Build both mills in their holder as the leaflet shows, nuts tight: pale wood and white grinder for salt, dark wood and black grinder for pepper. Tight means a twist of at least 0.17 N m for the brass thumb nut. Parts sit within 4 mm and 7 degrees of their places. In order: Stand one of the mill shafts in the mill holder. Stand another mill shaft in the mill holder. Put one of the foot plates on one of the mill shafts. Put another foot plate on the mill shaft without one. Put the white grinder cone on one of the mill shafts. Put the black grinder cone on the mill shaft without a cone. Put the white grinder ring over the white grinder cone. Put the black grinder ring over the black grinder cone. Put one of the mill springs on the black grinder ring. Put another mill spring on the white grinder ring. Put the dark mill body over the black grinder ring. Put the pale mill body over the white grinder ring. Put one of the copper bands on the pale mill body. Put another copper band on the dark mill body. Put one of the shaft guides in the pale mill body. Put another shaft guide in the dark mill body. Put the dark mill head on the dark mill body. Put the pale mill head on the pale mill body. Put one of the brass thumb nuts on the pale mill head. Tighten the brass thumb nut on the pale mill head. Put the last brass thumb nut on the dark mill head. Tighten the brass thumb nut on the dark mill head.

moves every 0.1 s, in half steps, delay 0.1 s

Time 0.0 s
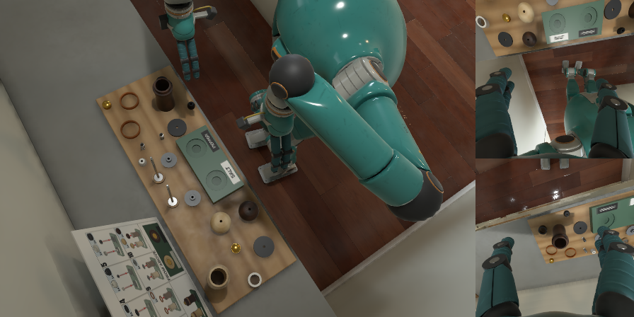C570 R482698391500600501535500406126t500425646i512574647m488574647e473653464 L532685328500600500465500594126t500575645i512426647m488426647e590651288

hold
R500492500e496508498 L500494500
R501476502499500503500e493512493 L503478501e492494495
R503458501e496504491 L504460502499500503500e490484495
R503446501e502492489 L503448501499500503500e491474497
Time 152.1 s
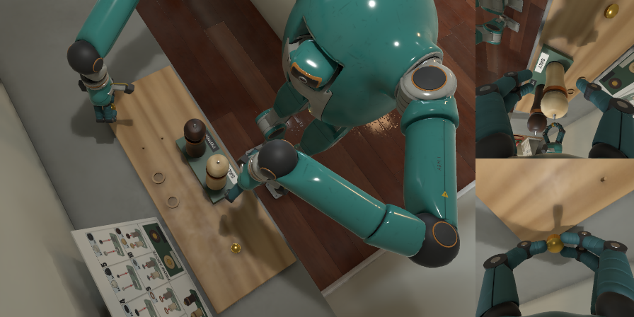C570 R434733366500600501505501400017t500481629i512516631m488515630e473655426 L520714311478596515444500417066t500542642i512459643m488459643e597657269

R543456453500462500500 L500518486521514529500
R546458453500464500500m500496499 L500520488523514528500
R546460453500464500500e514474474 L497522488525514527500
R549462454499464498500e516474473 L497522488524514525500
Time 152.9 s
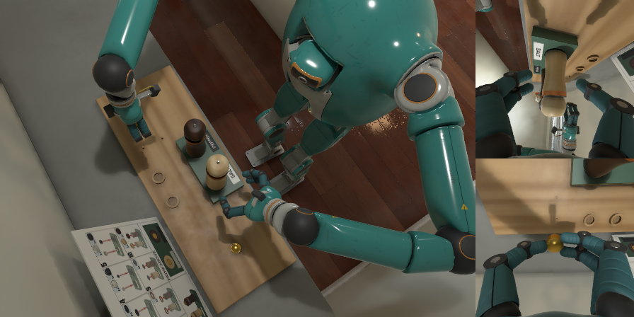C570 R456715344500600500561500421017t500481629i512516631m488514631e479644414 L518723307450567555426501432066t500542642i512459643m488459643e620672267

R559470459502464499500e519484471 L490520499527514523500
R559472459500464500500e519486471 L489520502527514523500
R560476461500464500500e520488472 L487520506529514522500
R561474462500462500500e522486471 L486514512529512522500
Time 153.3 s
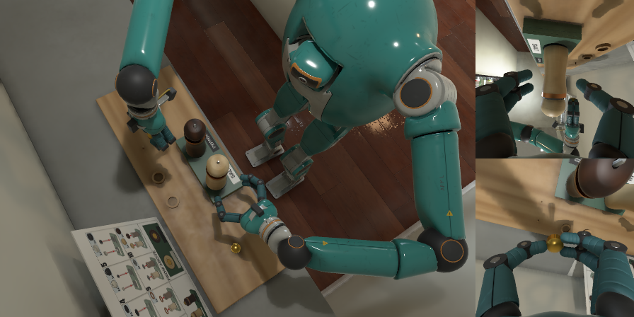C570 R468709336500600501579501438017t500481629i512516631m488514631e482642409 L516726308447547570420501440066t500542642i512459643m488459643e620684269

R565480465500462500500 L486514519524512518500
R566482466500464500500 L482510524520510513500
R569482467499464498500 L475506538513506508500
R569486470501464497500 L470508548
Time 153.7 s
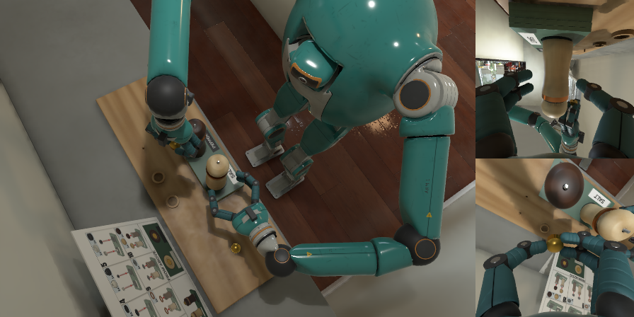C570 R482704328499600501593501463017t500481629i512516631m488514631e487639403 L512728313449528581415501447066t500542642i512459643m488459643e615698273

R571490473500464500500e525490472 L471508547
R572490475500464500500e526488474 L477506539
R567494478500466500500e522494476 L487504520
R560498482500470500500e520498480
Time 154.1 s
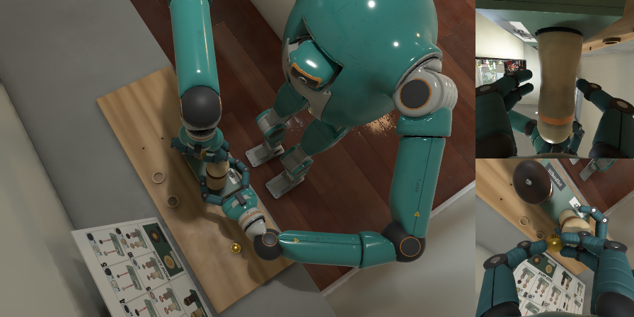C570 R499702322500600501600500493017t500481629i512516631m488514631e494638396 L507729322449527582415500447066t500542642i512459643m488459643e609702275

R543500489500478500500
R524500494499486498500 L501500502
R511502498
hold
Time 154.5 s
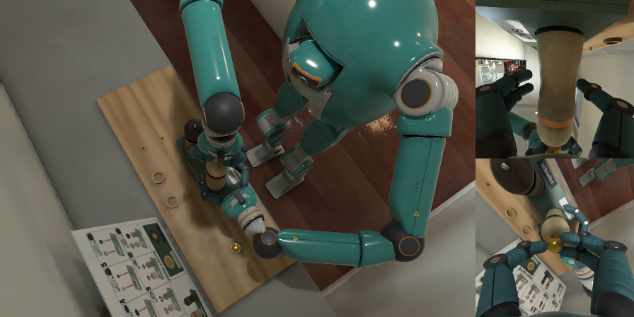C570 R506703320500600501600500504017t500481629i512516631m488514631e496638394 L507730322449527582415501447066t500542642i512459643m488459643e609702275

hold
R500500500
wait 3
Lt500496494i500505493m500505493
Lt500494492
Li500504493m500504493
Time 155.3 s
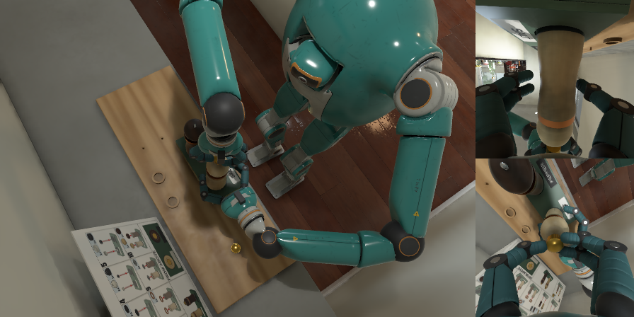C570 R506702320500600500600500504017t500481629i512516631m488514631e495638394 L507729322449527582415500447060t500540639i512462640m488462640e609702275

Li500504493m500504493
Li500505495m500505495
Li500505496m500505496
Lt500499498i500505499m500505499
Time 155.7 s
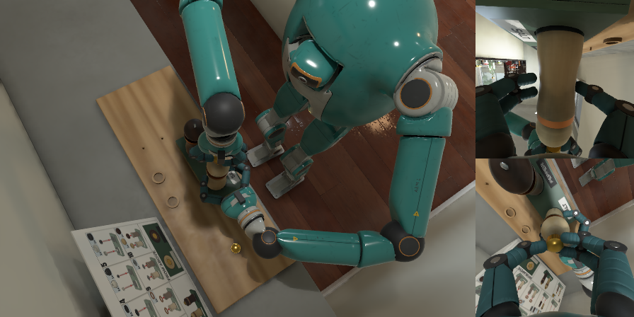C570 R506702320500600500600500504017t500481629i512516631m488514631e495638394 L507729322449527582415500447051t500536634i512468632m488468632e609702275

Lt500497496i500504499
Lt500496497i500505500m500505500
Lt500501503i500505500m500501500
Lt500500502i500501500m500501499
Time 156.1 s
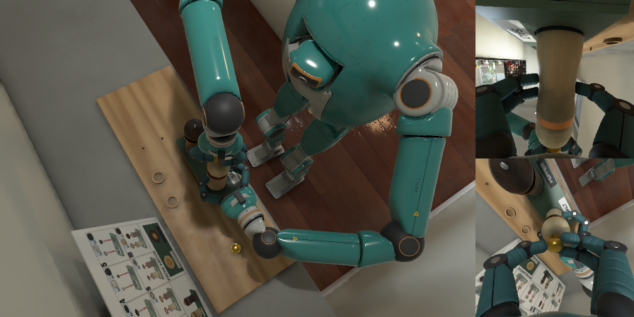C570 R506702320500600500600500504017t500481629i512516631m488514631e495638394 L507730322449527582415500447046t500535631i512472631m488471631e609702275

Lt500495499i500501499m500503499
Lt500490496i500503498m500505498
Lt500489496i500505498m500506498
Lt500491497
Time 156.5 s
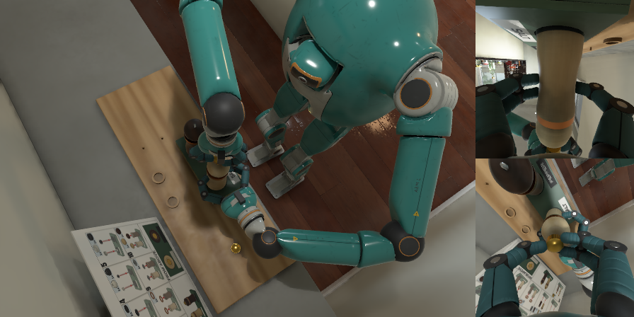C570 R506702320500600500600500504017t500481629i512516631m488514631e495638394 L507729322449527582415500447044t500534632i512473630m488472631e609702275

Lt500492496i500506498m500507498
hold
hold
R503508501501500502500
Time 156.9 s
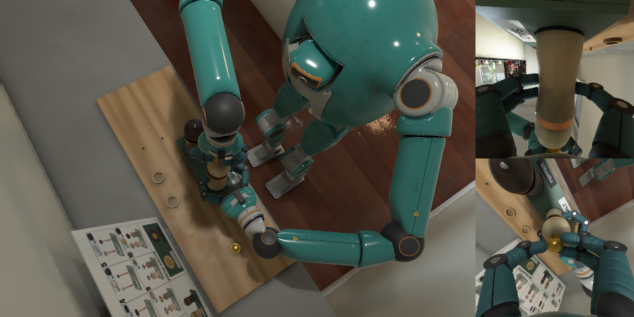C570 R506702320500600500600500504017t500481629i512516631m488514631e495638394 L507730322449527582415500447044t500533630i512473630m488472631e609702275

R506514501
R504516499 L499502498
R502514499 L499504498
R500514500 L500504500
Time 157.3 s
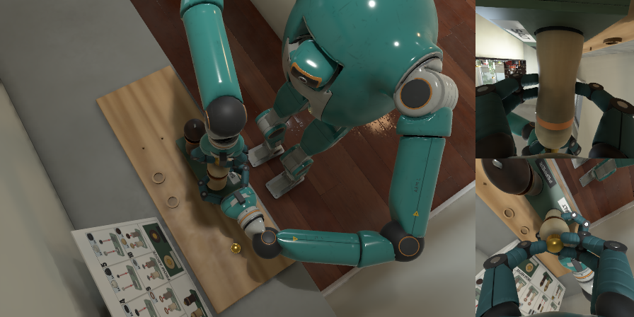C570 R506705320500600501600500504017t500481629i512516631m488514631e496639393 L506730322449527582415501447044t500533630i512473630m488472631e609702275

R500512500 L502506499
hold
hold
hold
R500502500500522500500t500505498i500494497m500496498
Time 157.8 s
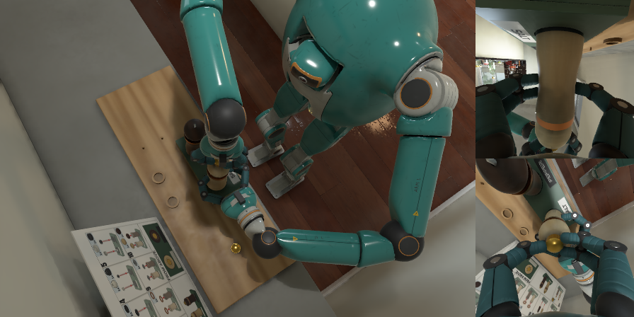C570 R507707320500600501600500504017t500481630i512516630m488514631e495640393 L507730322449527582415500447044t500533630i512473630m488472631e609702275

R500502500500550500500t500506497m500495497e504490499
R498502501500574500500t500507497i500493496
R497502499500592500500i500494497
R498502501501602502500e509482499
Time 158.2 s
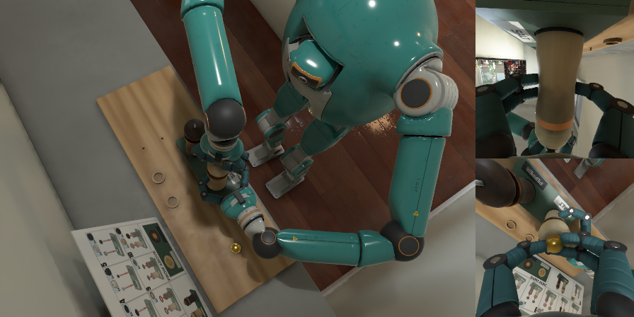C570 R507707320500600501596500472017t500481629i512515630m488514630e496638393 L507730322449527582415500447044t500533630i512473630m488472631e609702275

R500502500501604502500t500508496i500493496m500494497
R500502500498602501500t500509496i500492496m500493497e511480498
R500502500498602501500
R500502500500602500500
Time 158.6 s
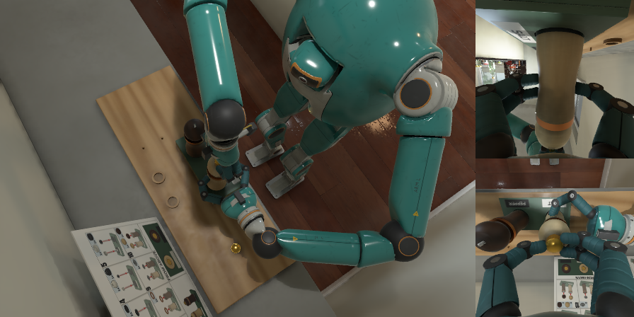C570 R506707320500600500541500409017t500481629i512515630m488514630e498634393 L507730322449527582415500447043t500533630i512473630m488472631e609702275

R501502502500602500500t500509496i500491496e513482494
R501502502500602500500
R501502502500602500500e516480495
R500502500500602500500
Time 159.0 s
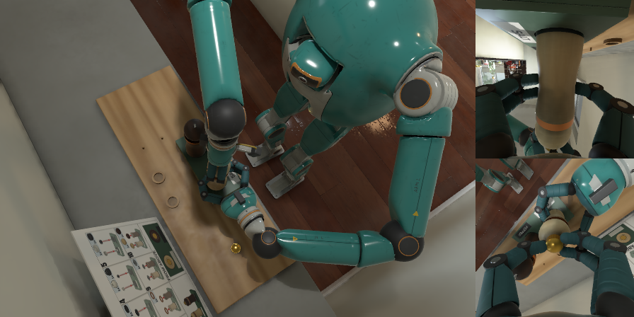C570 R506707321499600500475500403017t500481629i512516630m488514630e500631393 L507730322449527582415500447043t500533630i512473630m488472631e609702275

R503502501500602500500e518480495
R503502501502602499500
R503502501502602499500e522482493
R500502500500602500500
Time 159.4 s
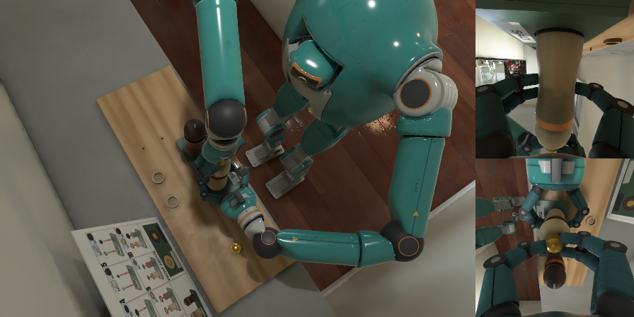C570 R506707321499600501414500448017t500481629i512516630m488514630e504627392 L507730322449527582415500447043t500533630i512473630m488472631e609702275

R502502499500602500500
R502502499500602500500e509494499
R502502499500600500500e498502501
R502502499500600500500
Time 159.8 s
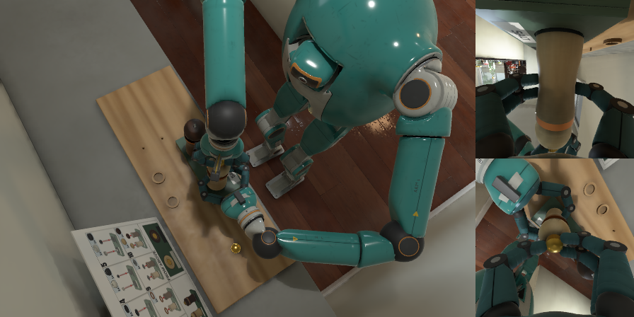C570 R506707321499600501403499523017t500481629i512516630m488514630e507624391 L507730322449527582415500447043t500533630i512473630m488472631e609702275

R500502500500602500500
R502502499498602501500
R502502499497596499500e522484493
R502502499499560498500
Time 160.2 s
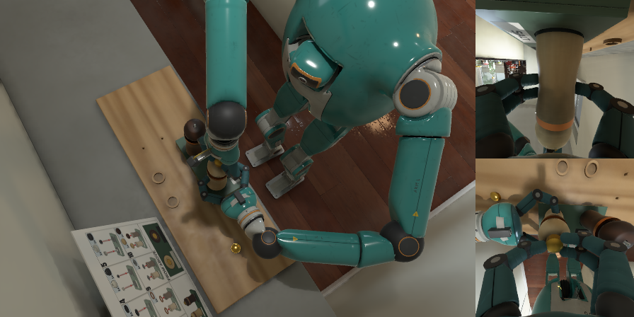C570 R507707321499600501454499589017t500481629i512516630m488514630e511621390 L507730322449527582415500447043t500533630i512473630m488472631e609702275

hold
R499502498
hold
Rt500507497i500493497m500495498 Lt500492498i500507498m500508498
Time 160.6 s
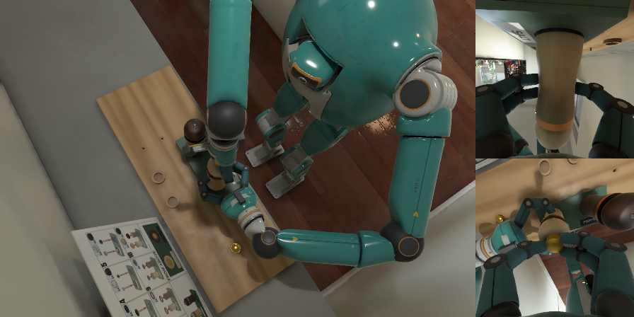C570 R507707321500600501470499595017t500481629i512516630m488514630e512621390 L507730322449527582415500447043t500533630i512473630m488472631e609702275

R500502500500496500500t500502499i500498499m500498499 Lt500491498
R500502500500490500500t500499500i500501500m500501500
R500502500500472500500t500498500i500502500m500502500
R500502500500450500500t500497500i500503500m500503500
